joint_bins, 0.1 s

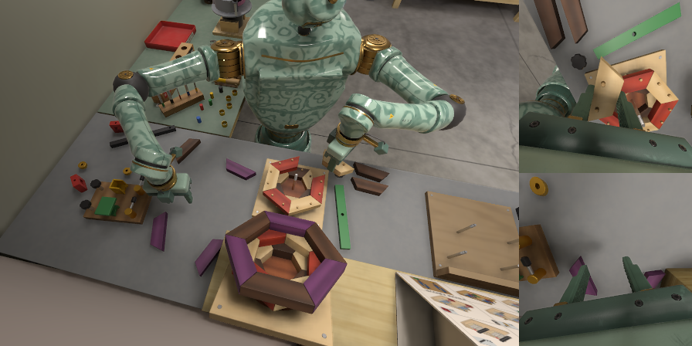R joints 117 63 -99 91 134 -114 69, 538 -394 111, -1 1 -100, 5 100 1, 55. L joints 108 26 -75 107 147 -133 -4, 463 81 163, 0 0 -100, 70 -72 0, 36. Torso joints 212. Base. Camera 852 -160 790, -50 2 -87, 4 100 -1

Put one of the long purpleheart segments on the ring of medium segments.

122 123 132 106 124 130 106 129 127 120 126 130 123 133 133 62 128 128 128 128
